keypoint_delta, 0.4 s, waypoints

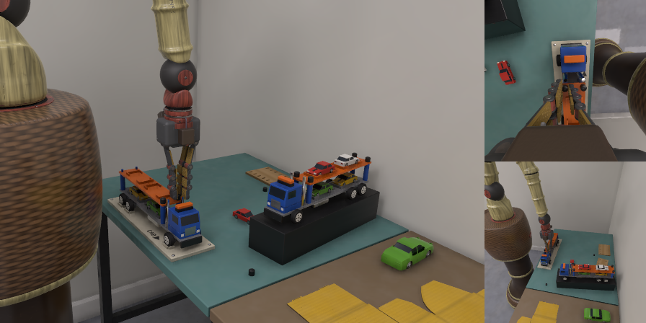R -134 456 1081, 0 100 -1, -81 0 -59, 11. Base. Camera 573, 1 33 94, 100 -4 0

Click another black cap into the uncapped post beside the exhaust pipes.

R500499500514501510485501489 B500500500
